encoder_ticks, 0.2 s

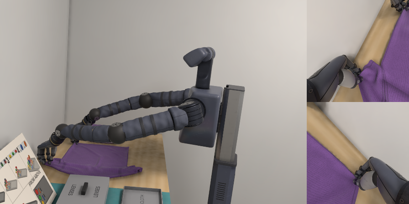R joints 79 6 -105 37 65 -38 32, 770 -91 817, 10 -15 -98, 96 26 6, 0, tips 13 36 125, 21 49 125, 4 49 126, -12 47 122, -27 49 110. L joints 69 25 -75 43 77 -41 -8, 757 231 817, 5 2 -100, -93 38 -4, 1, tips 15 -36 125, 22 -50 126, 4 -52 126, -12 -48 122, -28 -49 109. Torso joints 668. Base. Camera -99 1748 1536, 21 -95 -21, -97 -24 9
2947,2118,854,2474,2789,1615,2418,0,13,36,125,21,49,125,4,49,126,-12,47,122,-27,49,110,2839,2335,1191,2532,2920,1584,1955,1,15,-36,125,22,-50,126,4,-52,126,-12,-48,122,-28,-49,109,668,0,0,2048

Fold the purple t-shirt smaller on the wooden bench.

2958,2130,843,2509,2756,1606,2465,0,17,59,116,20,36,119,5,42,123,-12,46,122,-27,49,110,2845,2367,1186,2587,2889,1585,2001,0,17,-57,117,20,-38,120,5,-45,123,-12,-47,122,-28,-48,109,668,0,0,2048
